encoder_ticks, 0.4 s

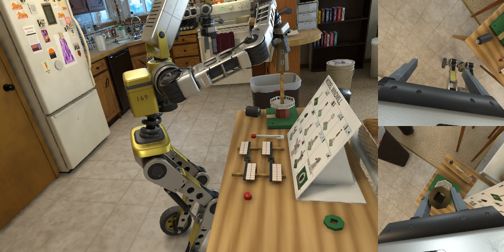R joints 107 18 -78 70 -95 92 35, 576 -64 350, 40 12 -91, 29 -96 0, 45. L joints -16 128 30 99 128 -93 26, 385 340 338, 0 0 -100, 0 -100 0, 110. Torso joints 347. Base. Camera -102 -1128 624, 17 88 -43, 95 -26 -16
3267,2255,1165,2840,969,3095,2445,45,1869,3508,2393,3177,3501,992,2341,110,347,0,0,2048

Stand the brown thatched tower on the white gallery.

3256,2237,1157,2824,957,3075,2445,35,1869,3507,2393,3176,3501,992,2341,110,347,0,0,2048
